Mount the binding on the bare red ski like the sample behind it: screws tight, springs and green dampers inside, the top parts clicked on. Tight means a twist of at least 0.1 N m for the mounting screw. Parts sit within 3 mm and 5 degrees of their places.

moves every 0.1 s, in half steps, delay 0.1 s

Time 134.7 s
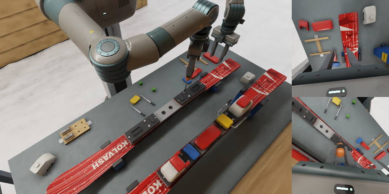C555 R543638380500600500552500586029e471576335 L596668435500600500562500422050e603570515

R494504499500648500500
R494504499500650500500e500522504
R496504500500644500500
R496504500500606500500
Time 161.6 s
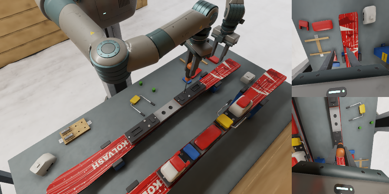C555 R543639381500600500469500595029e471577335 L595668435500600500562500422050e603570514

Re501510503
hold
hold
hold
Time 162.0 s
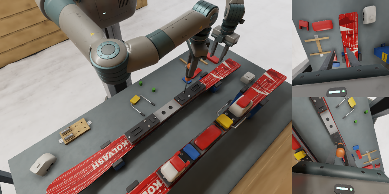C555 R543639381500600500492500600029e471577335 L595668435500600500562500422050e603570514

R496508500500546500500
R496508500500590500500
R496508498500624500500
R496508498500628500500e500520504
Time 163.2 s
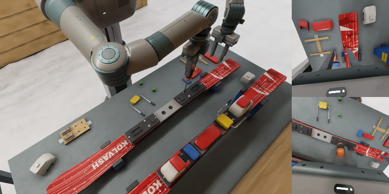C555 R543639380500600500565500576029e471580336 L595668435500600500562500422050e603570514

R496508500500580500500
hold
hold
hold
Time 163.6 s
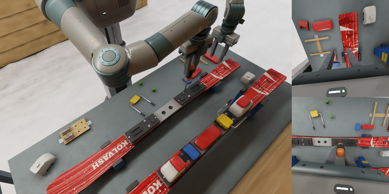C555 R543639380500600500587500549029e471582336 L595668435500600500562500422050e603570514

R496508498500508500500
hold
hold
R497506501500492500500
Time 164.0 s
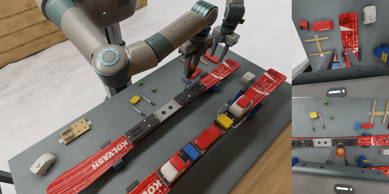C555 R543639380500600500588500547029e471583336 L595668435500600500562500422050e603570514

R497502501500480500500
R497492501500480500500
R497482501500482500500
R496478500500470500500
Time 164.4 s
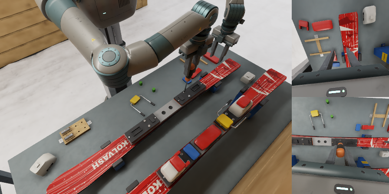C555 R543639380500600500584500555029e471582336 L596668435500600500562500422050e603570514

R496480500498448499500
R498486499498414499500
R499488497500388500500e504474497
R501490494500370500500e504472497
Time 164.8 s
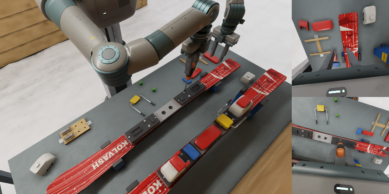C555 R543636380500600500567500574029e471580336 L596668435500600500562500422050e603570515

R502490492500364500500e504472497
R504490493500360500500
R502490492500360500500
R504490493500358500500
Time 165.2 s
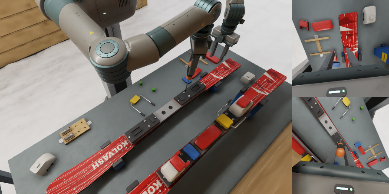C555 R544635379500600500488500599029e472574335 L596668435500600500562500422050e603570515

R504492493499358497500
R504494493499358497500
R503494490499360497500e501480498
R503494490500360500500
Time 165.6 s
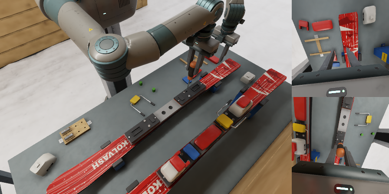C555 R545634378500600500420500560029e471572334 L596668435500600500562500422050e603570515

R503494490500358500500
R504496493500358500500
R504496491498358499500
R504496491498358499500
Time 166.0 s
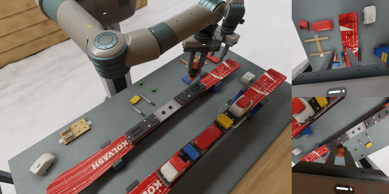C555 R546633376500600500400500494029e472570334 L596668435500600500562500422050e603570515

R504498491498360499500
R504500493500364500500e502490501
R502502492500372500500
R500502496500390500500
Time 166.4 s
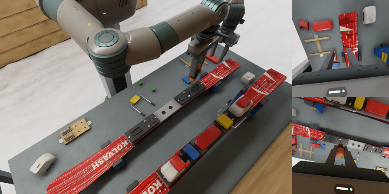C555 R547634375500600500435500424029e472569335 L596668435500600500562500422050e603571515

R499502497501414498500
R498504499501446498500
R496508500
R496508500500490500500
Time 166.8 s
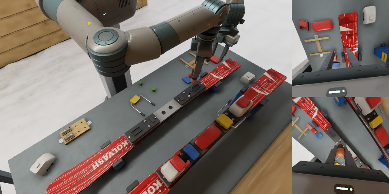C555 R548634374501600500485500401029e472569334 L596668435500600500562500422050e603571515

hold
R497502501
hold
hold
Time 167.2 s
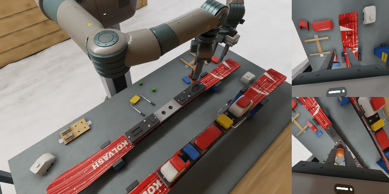C555 R548636374500600500488500401029e472569334 L596668435500600500562500422050e603571515

R496498500500500500500
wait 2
R497500501
R497504501
hold
R497506501
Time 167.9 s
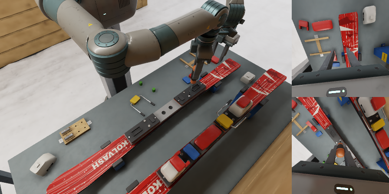C555 R548636374500600500488500401029e472570335 L596668435500600500562500422050e603571515

R497506501
R497506501
R497506501
R497506501
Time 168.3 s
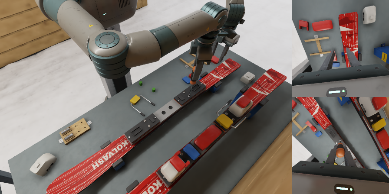C555 R548638374500600500488500401029e472570335 L596668435500600500562500422050e603571515

hold
R496504500
hold
hold
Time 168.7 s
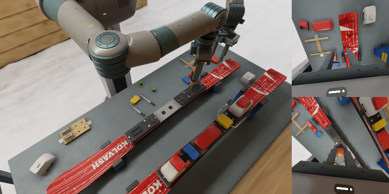C555 R548638374500600500488500401029e472571335 L595668435500600500562500422050e603571515

R497506501500546500500
R497506501500594500500
R497506501500630500500e503510504
R497506501500644500500
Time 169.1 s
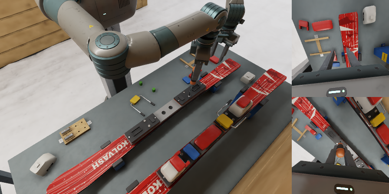C555 R548638374500600500468500405029e472571335 L595668435500600500562500422050e603571515

R497506501500648500500
R497506501500648500500
R497506501500648500500
R497506501500648500500
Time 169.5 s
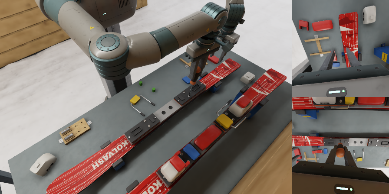C555 R548638374500600500405500469029e472573335 L595668435500600500562500422050e603571515

R497506501500650500500e504518506
R498506499500650500500
R498506499500650500500
R498506499500648500500
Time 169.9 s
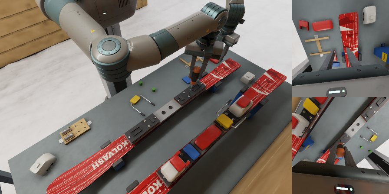C555 R548638374500600500409500541029e472575336 L595668435500600500562500422050e603570515

R498506499500648500500e502520505
R498506499500650500500
R496506498500650500500
R496506498500650500500
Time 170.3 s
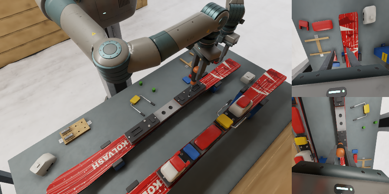C555 R549638374500600500469500595029e473578336 L595668435500600500562500422050e603570514

R496506498500648500500e496522503
R496506498500650500500
R495506497498650499500
R495506497498650499500
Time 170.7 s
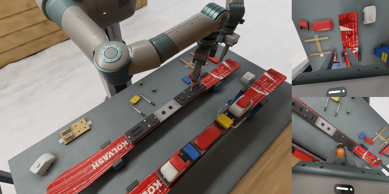C555 R549638374499600500551500586029e473581337 L595668435500600500562500422050e603570514

R495506497500648500500
R494506499500648500500
R494506499500644500500e500530509
R494506499500608500500
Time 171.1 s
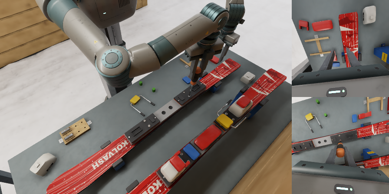C555 R548638374500600500598500519029e472585338 L596668435500600500562500422050e603570514

R496506500500562500500
hold
hold
hold
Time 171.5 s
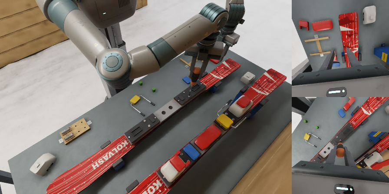C555 R548638373500600500596500473029e472588339 L595668435500600500562500422050e603570514

hold
R496496500498486499500e502482496
R496488500498468499500e501460489
R496486500500428500500e500450487
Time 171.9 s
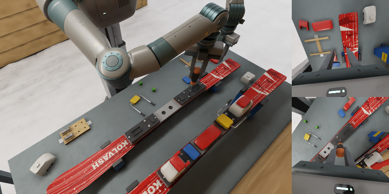C555 R548638374500600500598500479029e472586338 L596668435500600500562500422050e603570514

R496486500500392500500
R497490501500366500500
R497494501501356498500
R497498501500352500500
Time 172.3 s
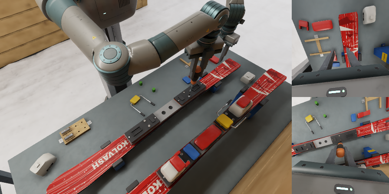C555 R548637373500600500590500544029e472580336 L596668435500600500562500422050e603570515

R497498501500352500500
R497498501500350500500e506480501
R498498504500350500500
R496498503500350500500
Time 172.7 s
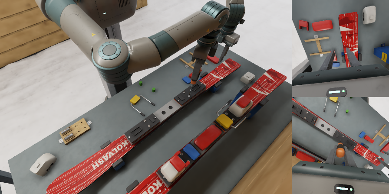C555 R548637373500600500536500593029e472578336 L596668435500600500562500422050e603570515

R496498503500350500500
R496496503500350500500e501480498
R497496501501350498500
R496496500501350498500
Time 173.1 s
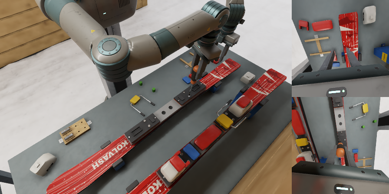C555 R549637374500600500444500583029e473574336 L596668435500600500562500422050e603571515

R495498502500350500500
R495498502500350500500
R495498502498350499500e505488503
R496498500501350498500
